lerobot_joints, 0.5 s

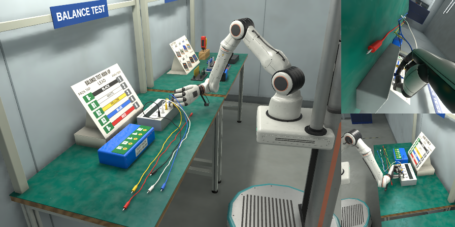R joints 36 47 109 69 95 97, 694 -130 93, 97 9 -20, -8 99 8, 0, tips 23 54 155, 28 78 158, 10 64 89, -15 61 79, -32 59 72. Torso joints 511. Base. Camera 230 1411 756, 26 -87 -42, -96 -26 -5
{"j1.pos": 35.9, "j2.pos": 46.6, "j3.pos": 108.6, "j4.pos": 69.2, "j5.pos": 94.9, "j6.pos": 97.0, "grip.pos": 0, "thumb_x.pos": 23.0, "thumb_y.pos": 54.5, "thumb_z.pos": 154.8, "index_x.pos": 27.9, "index_y.pos": 78.4, "index_z.pos": 157.8, "middle_x.pos": 9.5, "middle_y.pos": 63.9, "middle_z.pos": 89.4, "ring_x.pos": -14.7, "ring_y.pos": 61.1, "ring_z.pos": 79.1, "little_x.pos": -31.7, "little_y.pos": 59.4, "little_z.pos": 72.0, "t1.pos": 510.9, "forward.pos": 0.0, "left.pos": 0.0, "turn_left.pos": 0.0}

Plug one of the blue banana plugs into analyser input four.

{"j1.pos": 35.8, "j2.pos": 47.9, "j3.pos": 108.2, "j4.pos": 69.4, "j5.pos": 94.7, "j6.pos": 96.0, "grip.pos": 0, "thumb_x.pos": 27.3, "thumb_y.pos": 71.4, "thumb_z.pos": 145.5, "index_x.pos": 29.6, "index_y.pos": 59.0, "index_z.pos": 145.8, "middle_x.pos": 9.5, "middle_y.pos": 63.9, "middle_z.pos": 89.3, "ring_x.pos": -14.6, "ring_y.pos": 61.1, "ring_z.pos": 79.1, "little_x.pos": -31.1, "little_y.pos": 59.4, "little_z.pos": 72.0, "t1.pos": 510.3, "forward.pos": 0.0, "left.pos": 0.0, "turn_left.pos": 0.0}
